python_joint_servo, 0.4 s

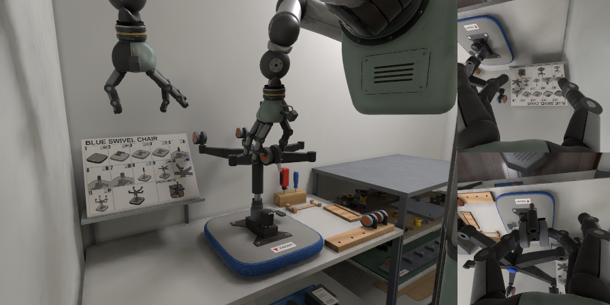R joints 119 -8 -108 119 -70 15 148, 339 28 454, 11 -19 -98, 42 90 -13, 42, tips 0 -31 144, 23 78 145, 0 29 146, -23 78 145. L joints 136 65 -125 112 -69 17 11, 537 325 580, 28 -23 -93, 60 80 -2, 86, tips 0 52 145, 23 -103 129, 0 -51 147, -23 -103 129. Torso joints 847. Base. Camera -3 666 568, 61 -77 -17, -78 -62 -2
right.servo_j([2.072, -0.142, -1.886, 2.085, -1.220, 0.269, 2.588])
right.gripper.move(0.042)
right.move_thumb(0.000, -0.031, 0.144)
right.move_index(0.023, 0.078, 0.145)
right.move_middle(0.000, 0.029, 0.146)
right.move_ring(-0.023, 0.078, 0.145)
left.servo_j([2.382, 1.141, -2.181, 1.960, -1.198, 0.305, 0.196])
left.gripper.move(0.086)
left.move_thumb(0.000, 0.052, 0.145)
left.move_index(0.023, -0.103, 0.129)
left.move_middle(0.000, -0.051, 0.147)
left.move_ring(-0.023, -0.103, 0.129)
torso.move(0.847)
base.move(0.000, 0.000, 0.000)

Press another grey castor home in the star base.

right.servo_j([2.188, -0.132, -1.925, 1.915, -1.246, 0.258, 2.399])
right.gripper.move(0.027)
right.move_thumb(0.000, -0.003, 0.134)
right.move_index(0.023, 0.079, 0.145)
right.move_middle(0.000, -0.012, 0.127)
right.move_ring(-0.023, 0.077, 0.145)
left.gripper.move(0.085)
base.move(0.000, 0.000, 0.001)
